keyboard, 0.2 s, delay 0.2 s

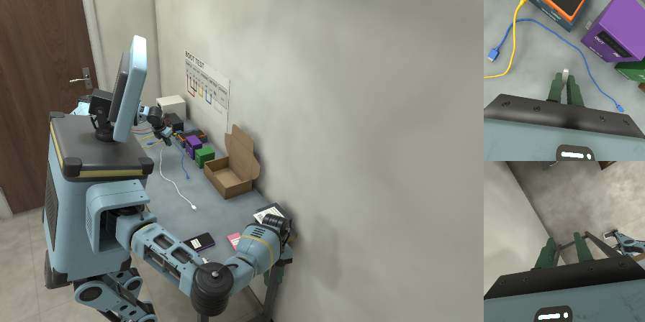R 176 941 659, 7 96 -26, -96 0 -28, 36. L -332 965 1508, 22 94 28, 81 -1 -59, 11. Base. Camera 1907, 4 57 82, 100 -7 0

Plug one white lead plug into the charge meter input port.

L> d23 f7 w3 e8 x11
